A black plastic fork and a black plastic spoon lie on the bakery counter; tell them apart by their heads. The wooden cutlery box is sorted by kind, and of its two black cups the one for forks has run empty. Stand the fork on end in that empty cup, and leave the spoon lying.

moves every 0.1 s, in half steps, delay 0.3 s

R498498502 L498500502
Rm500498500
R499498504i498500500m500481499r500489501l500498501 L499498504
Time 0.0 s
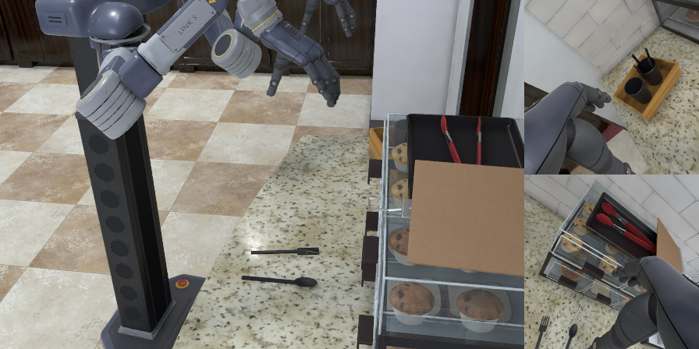C532 R516620512500600500595500469096t515488623i521606624m504606625r487607622l472604602e432614494 L538630629500600500405500532096t515512623i521394624m504394625r488393622l472396602e482632599

Ri496500500m500456485r500458494l502476507
Ri495500500m502444462r502436467l506446496
Rm502457456r503448447l507438468
Ri498500500m502481467r502475453l504461454
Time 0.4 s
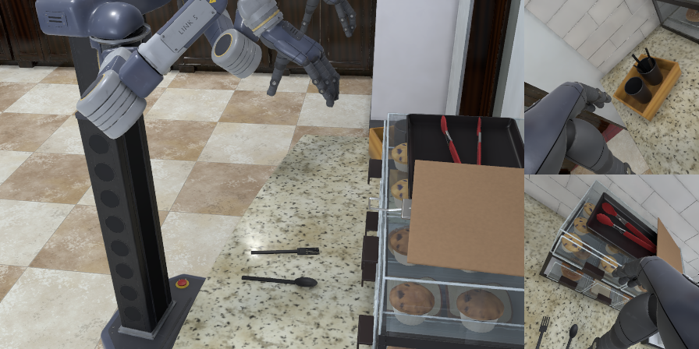C532 R516620512500600500595500469092t515488623i519606624m504586623r487592623l472599605e432614494 L538630629500600500405500532096t515512623i521394624m504394625r488393622l472396602e482632599

Rr501496475l501488464
Rm500499493l501500483
Rt500501500i499499500m500500496r500500497l501500495 L498500502
R489512506500506500500t500509501i499491501l501500496
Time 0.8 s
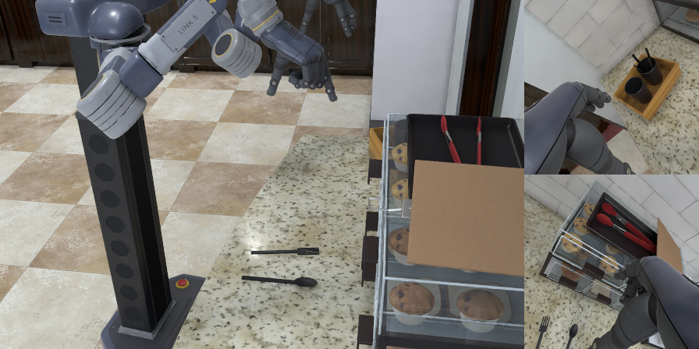C532 R516620512500600500595500469071t515488623i516605624m506544579r490540569l478539566e432614494 L538630629500600500405500532096t515512623i521394624m504394625r488393622l472396602e482632599

R475532508500516500500t500512501i500489501l500500498
R463554511500526498500t500514500i500485497
R459572511500534498500t500512494i500487490
R459584511502538500500t500513487i501485483e463536498 Le500500500
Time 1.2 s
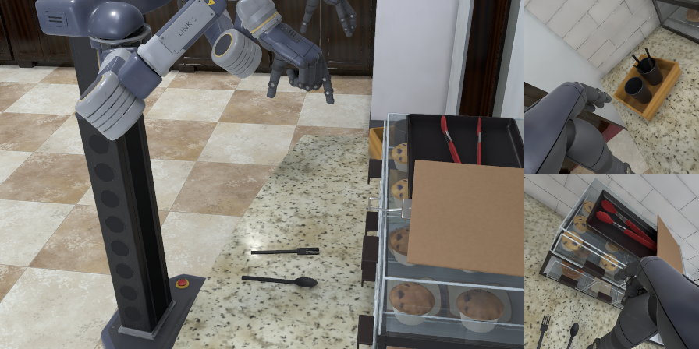C532 R514624513500600500593500463060t515495624i515597625m506544575r490540566l479539560e430616494 L539630629500600500405500532096t515512623i521394624m504394625r488393622l472396602e482632599

R461592511502540500500t500512484i501489486e467538500
R464598512502542498500t501510487i501491492e476544502
R466600512500544498500i500497498e484544503
R469600509500544500500i500497500e497544505
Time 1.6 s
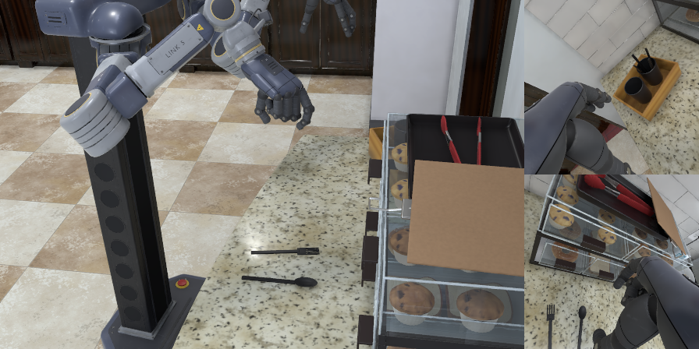C532 R505642514501600501579500439034t516512613i516578610m506544575r490540566l478539560e422624493 L538630629500600500405500532096t515512623i521394624m504394625r488393622l472396602e482632599

R473600509502542500500t500501500i500499500e499546506
R475600508502542500500t500505499i501495498m500500498r500501499l500500499e506550509
R477600508500542498500t500503500i500499500m500500499r500501500l501500500e510554512
R479602508500542498500t500504499i501495499m500500499r500500499l501500499e515556516
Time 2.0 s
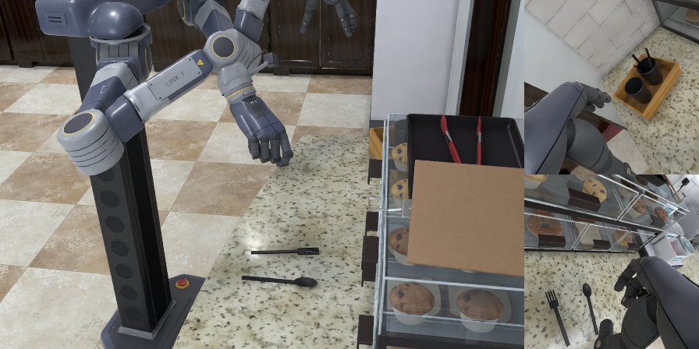C532 R499665516503600501556499417026t516518606i516574608m506544575r490540566l478539560e420634495 L538630629500600500405500532096t515512623i521394624m504394625r488393622l472396602e482632599

R481602507500544498500t500500501i500502501m500500501r500500501l501500500e515558518
R483600505500542500500e514558522
R487592506502538500500l500500501e512556524
R489578506502532500500t500499500e510548523
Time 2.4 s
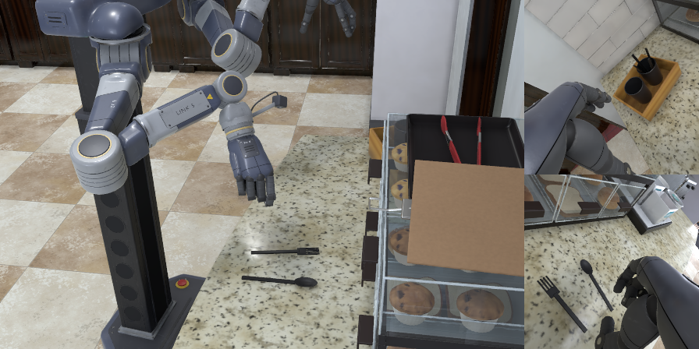C532 R494687517505600500526499403020t516522606i517570607m506544574r490540566l479539559e422647498 L538630629500600500405500532096t515512623i521394624m504394625r488393622l472396602e482632599

R492562503500526498500e507538519
R494538503500516498500
R496514503500506500500
hold
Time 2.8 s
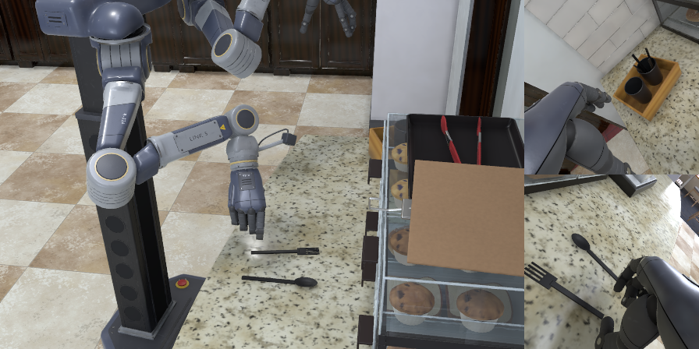C532 R492705518505600500501500400022t516521607i517573608m506544574r490540567l479539560e424657503 L538630629500600500405500532096t515512623i521394624m504394625r488393622l472396602e482632599

hold
R500498502
Rt500501500i500499500
R500510500t501505500i500495500
R504530497
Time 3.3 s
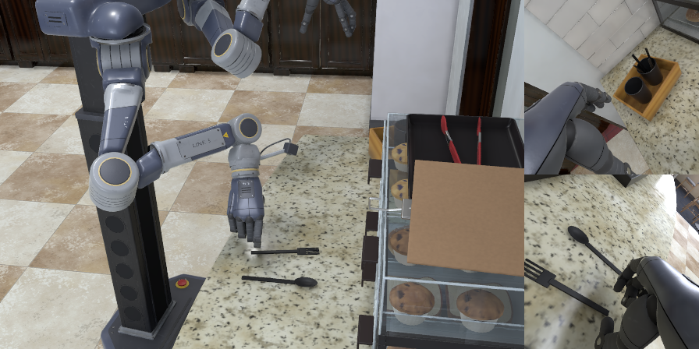C532 R492707518505600500498500400023t516521607i517573608m506544574r490540567l479539560e424659504 L538630629500600500405500532096t515512623i521394624m504394625r488393622l472396602e482632599

R504538497i501495500
R502536500t500502500i500495500
R500528502i500496500
R500520502t500502500
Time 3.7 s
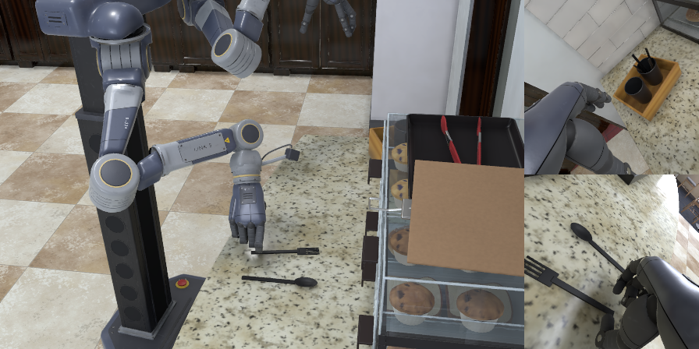C532 R493713517505600500499500400016t517525607i517568608m506544574r490540567l479539560e424660505 L538630629500600500405500532096t515512623i521394624m504394625r488393622l472396602e482632599

R498510502t500503500i500499500e504498499
Rt500501499i500497499r500500499l500500499
Rt500506497i501493497m500500497r500500497l500500498
Rt501510496i502488495l501500497
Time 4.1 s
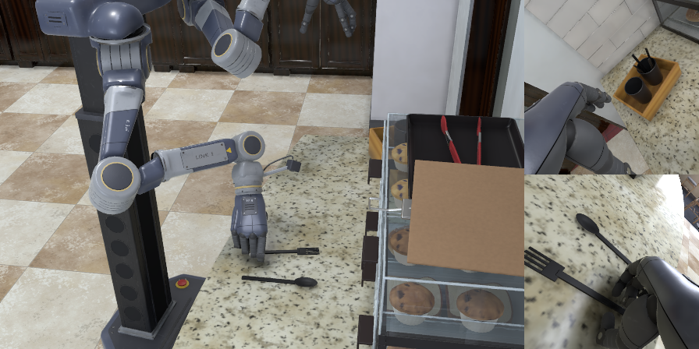C532 R493718517505600500499500400012t517527607i517565608m506544574r490540567l479539560e424662505 L538630629500600500405500532096t515512623i521394624m504394625r488393622l472396602e482632599

Rt501510496m500500497r500500497
Rt500497502i499506502m500500502r500500502l500500502
Ri498508504r500500502l500500502
R497496505t500494503i498509504
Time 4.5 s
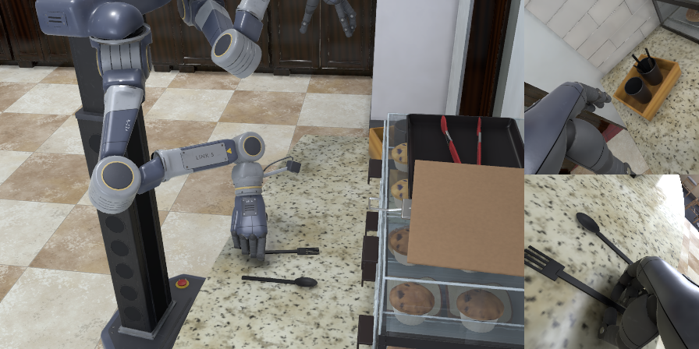C532 R493718517505600500499500400002t517533604i519558605m506544571r490540564l479539557e424661505 L538630629500600500405500532096t515512623i521394624m504394625r488393622l472396602e482632599

Rt500497502i499504502r500500501
Rt500499500
Rt500501500i500501500
hold
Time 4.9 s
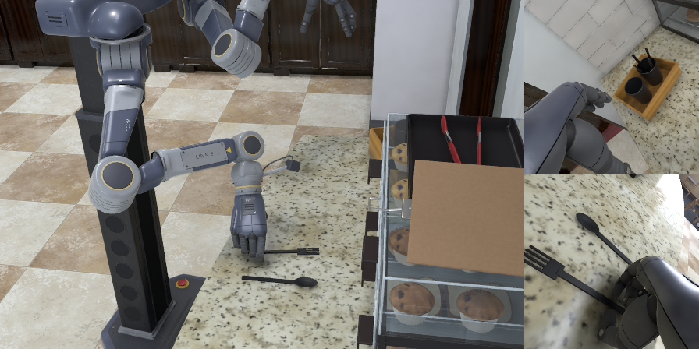C532 R493718517505600500499500400010t517529607i518565608m506544574r490540566l479539559e424661505 L538630629500600500405500532096t515512623i521394624m504394625r488393622l472396602e482632599

R498502502
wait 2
Rt500504500i500496500
Ri500495500
Rt500504500
Ri500495500
Rt500502500i500495500
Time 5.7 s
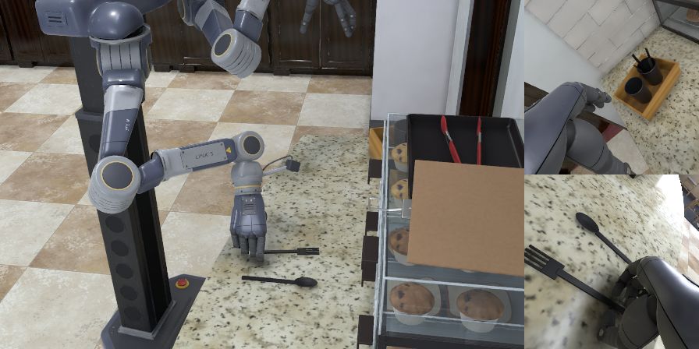C532 R493718517505600500499500400008t517531607i518564608m506544574r490540566l479539559e423661505 L538630629500600500405500532096t515512623i521394624m504394625r488393622l472396602e482632599

hold
Rt500502500i500495500
Rt500498500i500499500
Rt500501499i500498499r500500499
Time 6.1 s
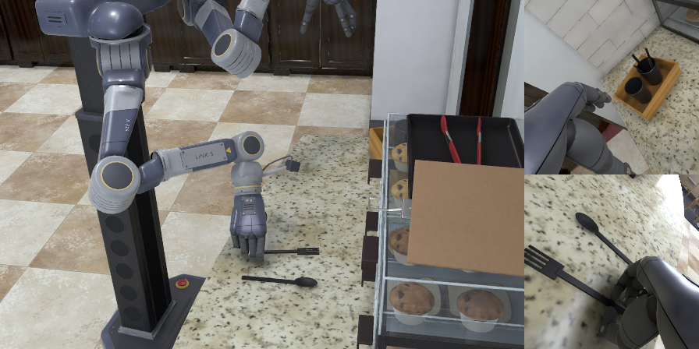C532 R493718517505600500498500400002t517534606i518559608m506544574r490540566l479539559e423661505 L538630629500600500405500532096t515512623i521394624m504394625r488393622l472396602e482632599

Rt501502498i501497498m500500497r500500497l500500498
R499498504t501504498
R499492504m500500497r500500497l501500497
R500484502i500496499m500500497r500500497
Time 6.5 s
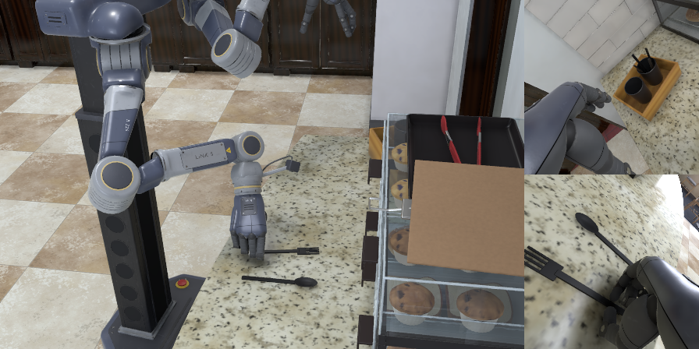C532 R493718517505600500498500400001t517534606i519557607m506544573r490540565l479539559e423661505 L538630629500600500405500532096t515512623i521394624m504394625r488393622l472396602e482632599

R500480502t500504498m500500497r500500497l501501498
R498476502t500505498i501495498m500500497r500500497l500500498
R498472502t500506498i501494497m500500497r500500497l500500498
R498468502m500500497l500500498
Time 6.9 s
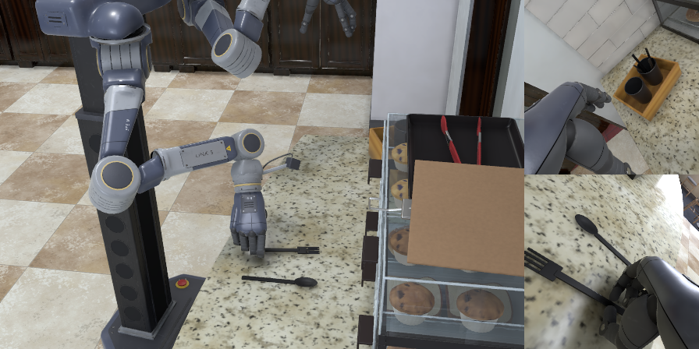C532 R493715517505600500499500400001t518534606i518557608m506544569r490540562l479539556e424661505 L538630629500600500405500532096t515512623i521394624m504394625r488393622l472396602e482632599

R498462502t501507497m500500497r500501498l500501498
R498466502e509486492
R498482502i501493497m500501498r500501498l500501498
hold
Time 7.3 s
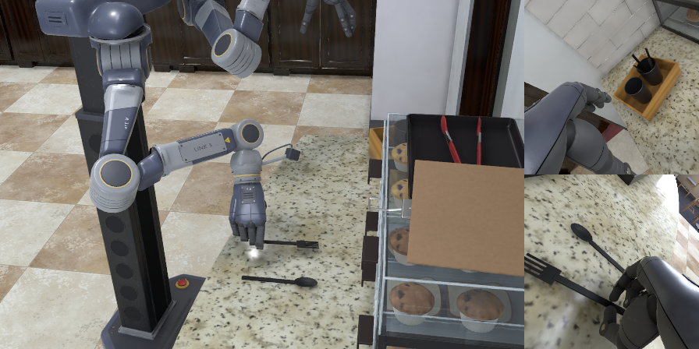C532 R493708517505600500499500400001t518535606i518557608m506544565r490540559l479540553e424659504 L538630629500600500405500532096t515512623i521394624m504394625r488393622l472396602e482632599

hold
Rr499501499l500501499
hold
R498500502
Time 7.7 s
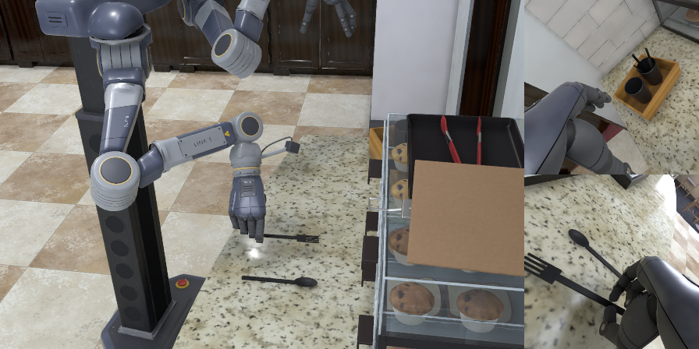C532 R493706517505600500499500400001t518534606i518557608m506545563r490541557l478541551e425658503 L538630629500600500405500532096t515512623i521394624m504394625r488393622l472396602e482632599

Ri501493496m500500499r500502499
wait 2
R503490506500494498500
R506480509497488496500
R510472512497480494500
R515466516497474492500
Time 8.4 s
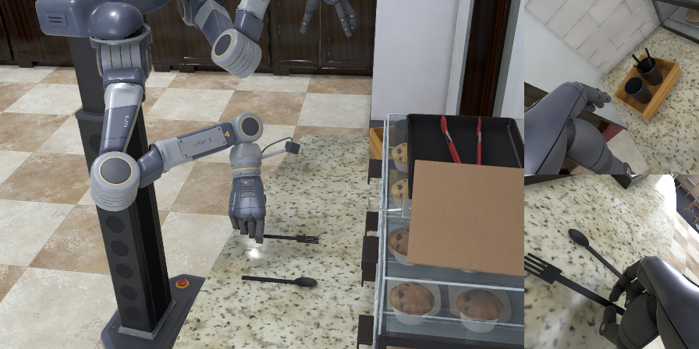C532 R493706518506600500500500400001t518534606i518557608m506545562r490543556l478542551e425658503 L538630629500600500405500532096t515512623i521394624m504394625r488393622l472396602e482632599

R520458521494470491500
R523454524492466491500e505468485
R527456528492464491500e510466486
R530458529490464492500e512468488
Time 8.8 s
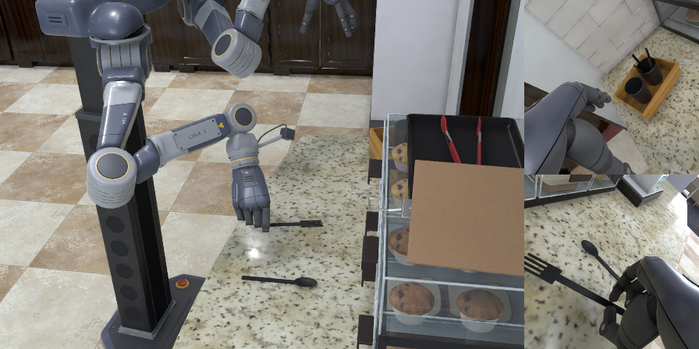C532 R497699520511599499518497402001t518534606i518557608m506545562r490543556l478542551e424654501 L538630629500600500405500532096t515512623i521394624m504394625r488393622l472396602e482632599

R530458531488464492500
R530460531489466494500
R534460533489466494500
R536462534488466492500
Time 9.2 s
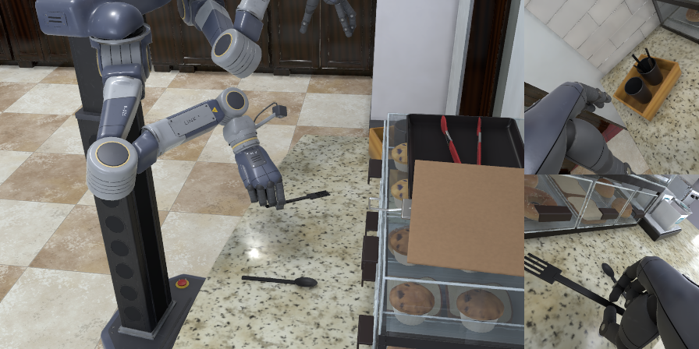C532 R504689526518598495544488411001t518534606i518557608m506545562r490543556l478542551e427647498 L538630629500600500405500532096t515512623i521394624m504394625r488393622l472396602e482632599

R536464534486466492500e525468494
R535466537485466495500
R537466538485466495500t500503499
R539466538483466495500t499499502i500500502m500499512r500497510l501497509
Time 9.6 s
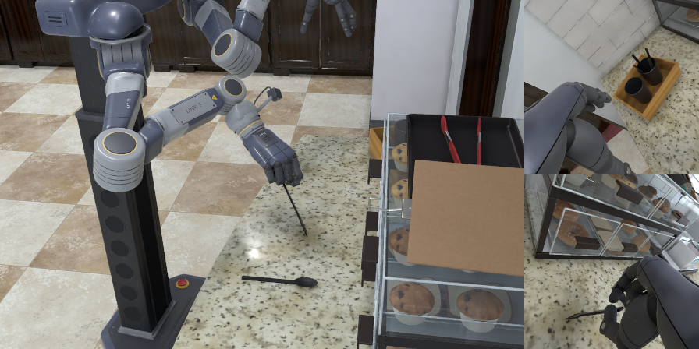C532 R512681533524597491564477427000t518539604i519552606m506545562r490543556l478542551e432641497 L538630629500600500405500532096t515512623i521394624m504394625r488393622l472396602e482632599

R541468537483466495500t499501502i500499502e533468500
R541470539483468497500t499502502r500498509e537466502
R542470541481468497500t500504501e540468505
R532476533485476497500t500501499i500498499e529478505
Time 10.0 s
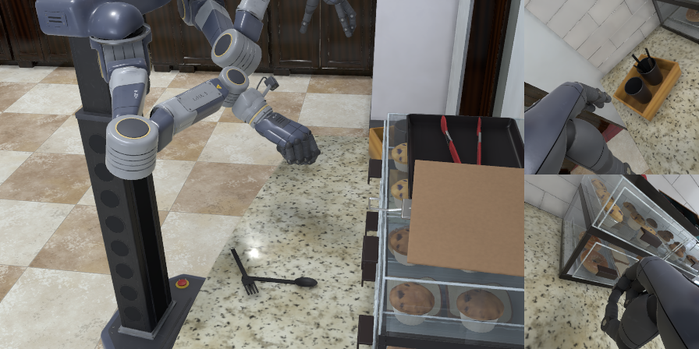C532 R521674540530594486580467450000t518539606i519552607m506543571r490540563l479539557e439634496 L538630629500600500405500532096t515512623i521394624m504394625r488393622l472396602e482632599

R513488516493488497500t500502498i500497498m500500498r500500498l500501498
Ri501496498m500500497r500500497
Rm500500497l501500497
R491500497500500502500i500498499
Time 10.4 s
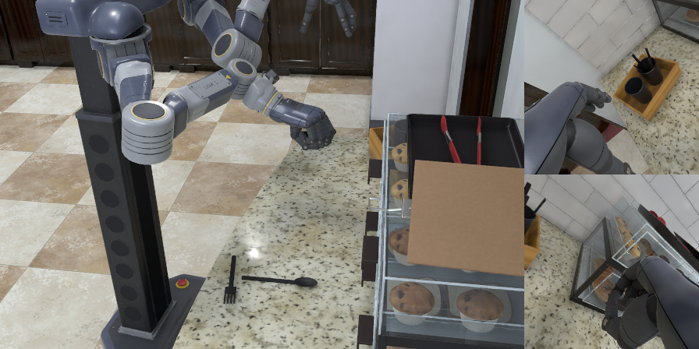C532 R528670546534592482587462468000t517540606i519552608m506544573r490540565l479539559e445629497 L539630629500600500405500532096t515512623i521394624m504394625r488393622l472396602e482632599

R475506486499496504500t500498500i499503500m500499500r500500501l501500500
R459510473499494508500t500492500i498510500m500500502r500500502l500500502
R442518459500492512500t500490502i498513500e407482482
R433524451500490514500m500500502r500500502l500500502e390470487
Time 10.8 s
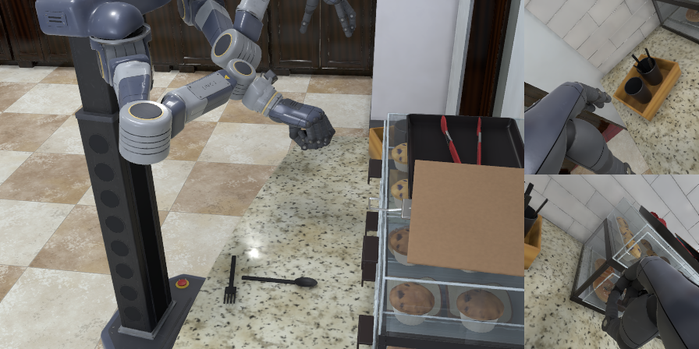C532 R526670545533593482588463469000t517540606i519552608m506543571r490540563l479539557e442629496 L539630629500600500405500532096t515512623i521394624m504394625r488393622l472396602e482632599

R428530448498488514500t500495500m500500502e382466496
R426534450498488514500e381464507
R428538450498488514500e389462517
R431544451501490516500e406458522
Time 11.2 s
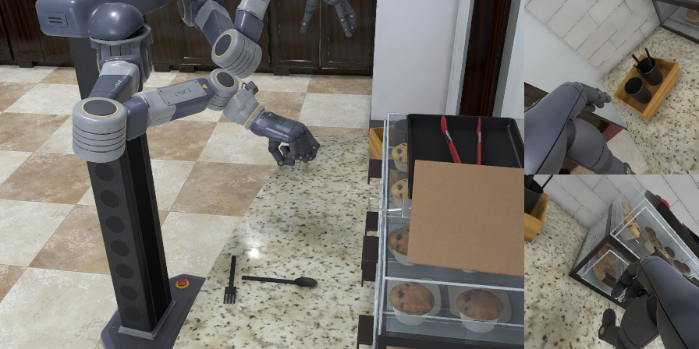C532 R512676534525596484593472476009t517530608i518564608m506543574r490540566l479539559e418623494 L538630629500600500405500532096t515512623i521394624m504394625r488393622l472396602e482632599

R433548451501490516500e423452526
R435552453499488516500
R437556454499488516500
R442560457500490514500
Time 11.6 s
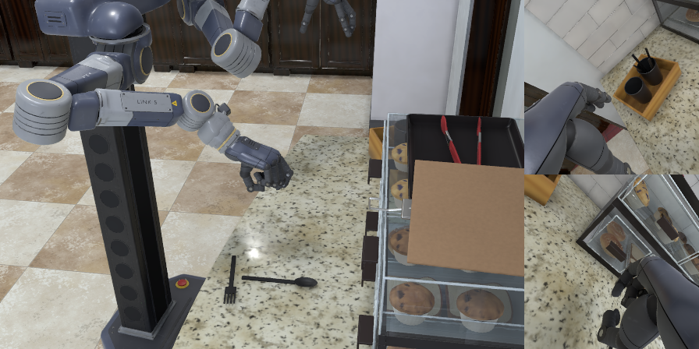C532 R494687522514598486598484485010t517529606i517565608m506543574r490540566l479539559e397614499 L538630629500600500405500532096t515512623i521394624m504394625r488393622l472396602e482632599

R449562464500490514500
R459558473498490513500
R470550481498492511500
R482536489499496508500
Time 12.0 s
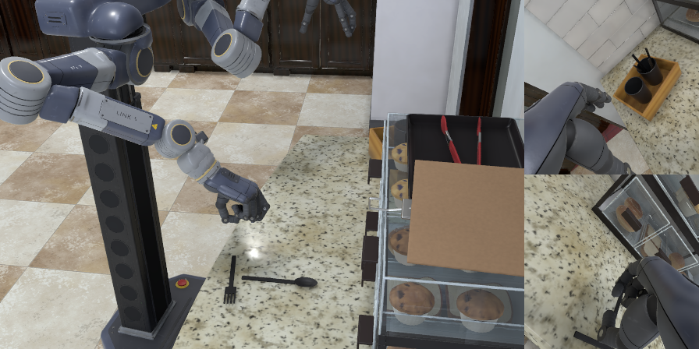C532 R483699513505599487600494492010t517529606i517565608m506543574r490540566l479539559e391608502 L538630629500600500405500532096t515512623i521394624m504394625r488393622l472396602e482632599

R491518495501498504500
hold
hold
hold
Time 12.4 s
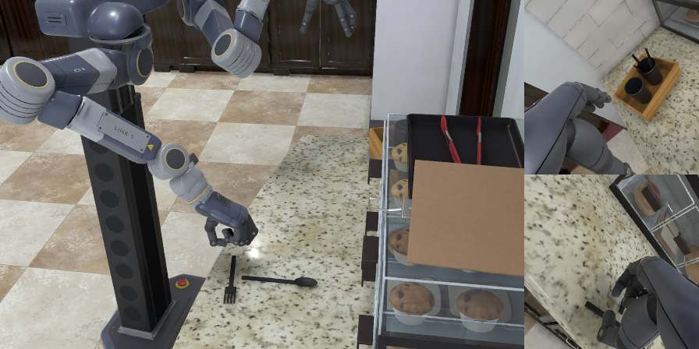C532 R478708510500599486600500496010t517529606i517565608m506543574r490540566l479539559e393609501 L538630629500600500405500532096t515512623i521394624m504394625r488393622l472396602e482632599

hold
hold
R501496504
hold
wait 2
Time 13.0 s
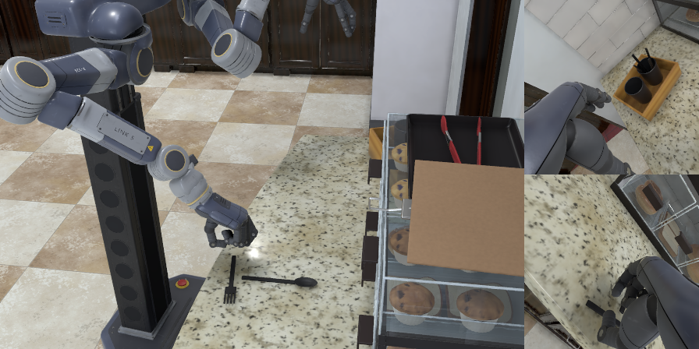C532 R478707510500599486600500496010t517529606i517565608m506543574r490540566l479539559e393608501 L538630629500600500405500532096t515512623i521394624m504394625r488393622l472396602e482632599

R498520500
R500538500498500500500
R500542500
R498536502
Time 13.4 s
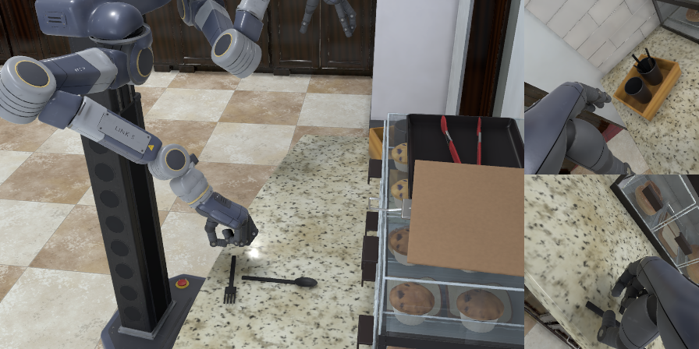C532 R478709510500599486600500496010t517529606i517565608m506543574r490540566l479539559e393610501 L538630629500600500405500532096t515512623i521394624m504394625r488393622l472396602e482632599

R498526502
R498514502
R498506502
hold
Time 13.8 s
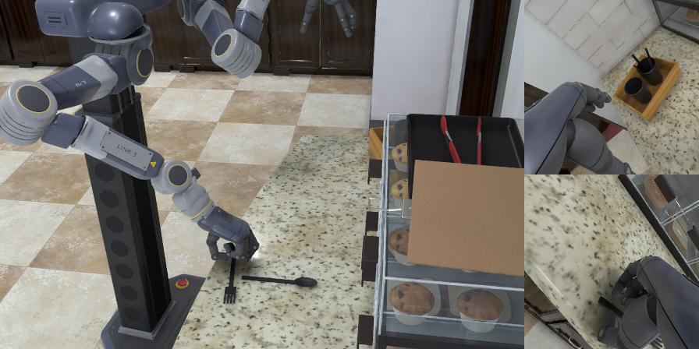C532 R479717510500599486600500496010t517529606i517565608m506543574r490540566l479539559e392620501 L538630629500600500405500532096t515512623i521394624m504394625r488393622l472396602e482632599

Ri500500501
hold
Rt500504500i500497501
Rt500505500i500496501
hold
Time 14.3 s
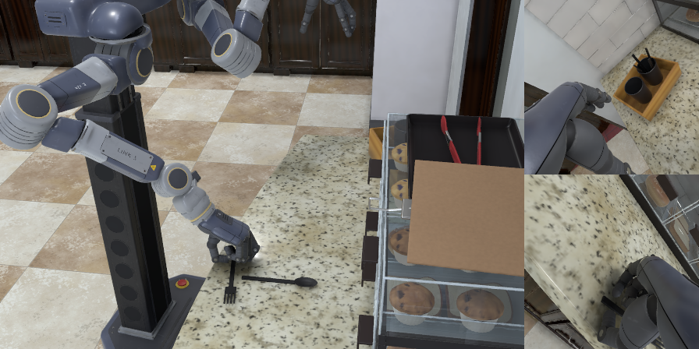C532 R479718510500599486600500496010t517529606i518564607m506543574r490540566l479539559e391621501 L538630629500600500405500532096t515512623i521394624m504394625r488393622l472396602e482632599

Ri500496501
Rt500502500i500496501
Ri500496501
Rt500502500i500496501
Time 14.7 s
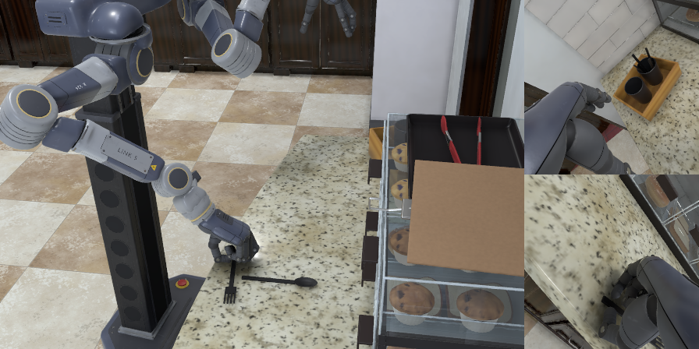C532 R479717510500599486600499497004t517534606i518561607m506543574r490540566l479539559e391621501 L539630629500600500405500532096t515512623i521394624m504394625r488393622l472396602e482632599

Rt500502500i500495500
Rt501499500i500500501
Rt501500499i501498499m500500499
Rt501502498i501497498m500500497r500500497l500500498
R496496503
R496488503t500503499m500500497r500500497l501500497
R498482502i500497499m500500497r500500497
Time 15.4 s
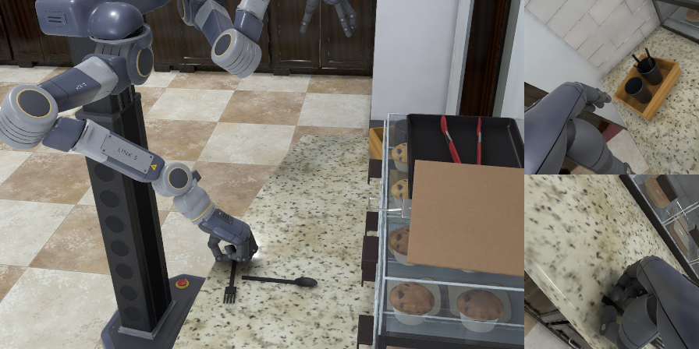C532 R479717510500599486600499497001t518535606i519558607m507543574r490540566l479539559e391621501 L538630629500600500405500532096t515512623i521394624m504394625r488393622l472396602e482632599

R498480502t500504498i500496499m500500497r500500497l501501498
R499474504t500503499i500497500m500500497r500500497l500500498
R501468504t500502499i500498500m500500497r500501498l500501498
R500464502m500501498e516452499
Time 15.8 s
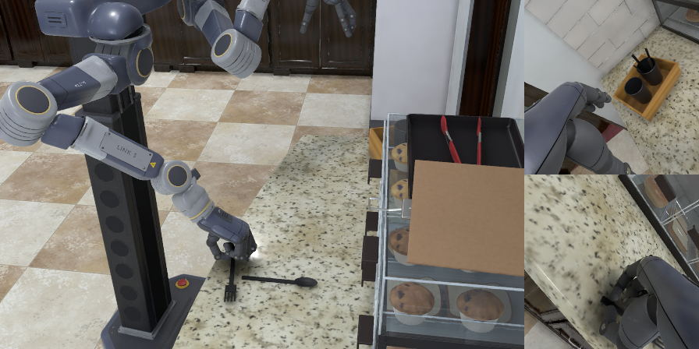C532 R478715510499599486600500496001t518535606i519558607m507543570r490540562l479539556e392618501 L538630629500600500405500532096t515512623i521394624m504394625r488393622l472396602e482632599

R498462502l500501499e514448502
R498476502t500503499i500497499
hold
R498498502
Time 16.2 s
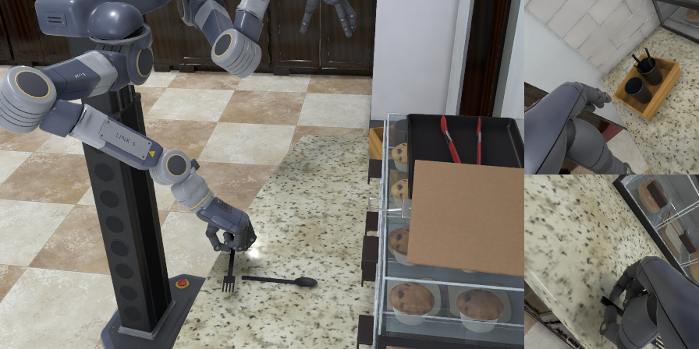C532 R479708510499599485600500497001t517535606i518557608m507544567r490541560l479540554e393608501 L538630629500600500405500532096t515512623i521394624m504394625r488393622l472396602e482632599

hold
hold
hold
Re498504500
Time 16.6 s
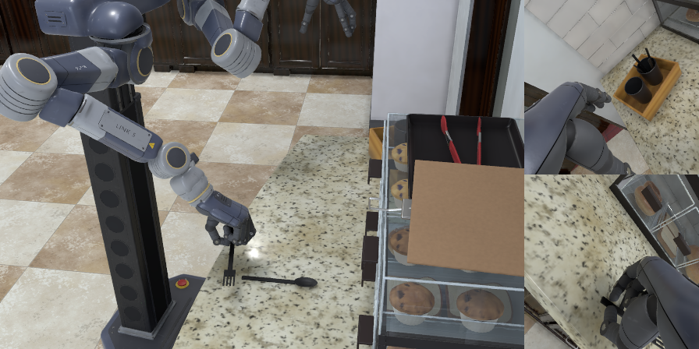C532 R479706510500599486600500497001t517535606i518557608m507544566r490541560l479541554e394607501 L538630629500600500405500532096t515512623i521394624m504394625r488393622l472396602e482632599

Re488514502
Re481530505
Re475534506
R501492504502500500500e483518505
R508476509506502497500e498490502
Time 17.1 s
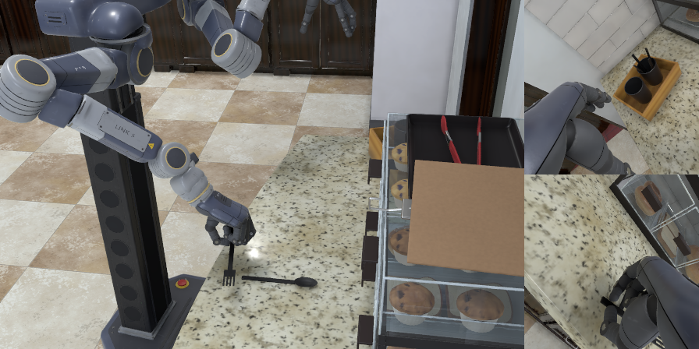C532 R479706510499599486600500496001t517535606i518557608m507544566r490541560l479541554e391610502 L538630629500600500405500532096t515512623i521394624m504394625r488393622l472396602e482632599

R515458518510504496500e510466500
R525444528513504494500e522452500
R534434541517504491500
R543428549521506490500e522458500
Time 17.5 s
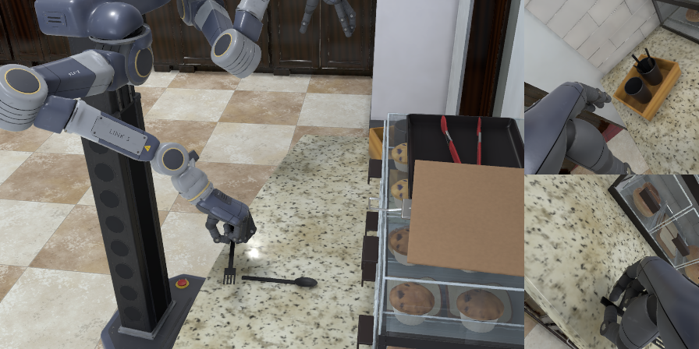C532 R480703511501599489600499495001t517535606i518557608m507544566r490541560l479541554e389609503 L538630629500600500405500532096t515512623i521394624m504394625r488393622l472396602e482632599

R548428556523506490500e518484497
R554432564522506488500e521500490
R556438565522506488500e532510486
R558442567523506490500e535524480
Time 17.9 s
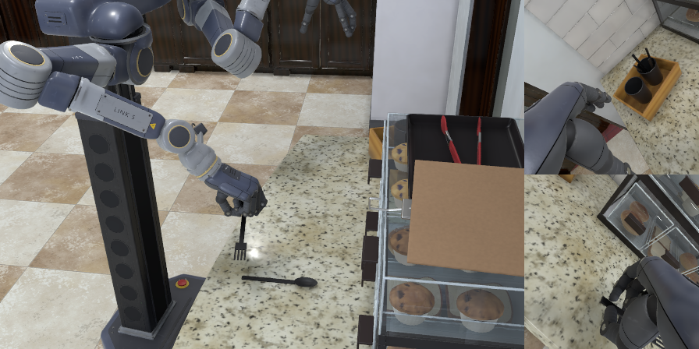C532 R489689520507600502599493491001t517535606i518557608m507544566r490541560l479541554e394601503 L538630629500600500405500532096t515512623i521394624m504394625r488393622l472396602e482632599

R561446569523506490500e540544475
R561450571522508488500i501497498e548550473
R561454571522508488500
R563456572522506488500
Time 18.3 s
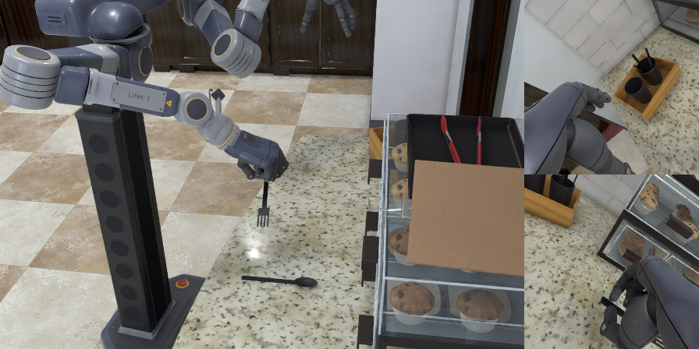C532 R502675535515597519598488485001t517535606i518557608m507544566r490541560l479541554e401606498 L538630629500600500405500532096t515512623i521394624m504394625r488393622l472396602e482632599

R566458574523506490500e584548483
R566462574523508490500e592548490
R566464574522508488500e593554500
R566468576522506488500e595554508
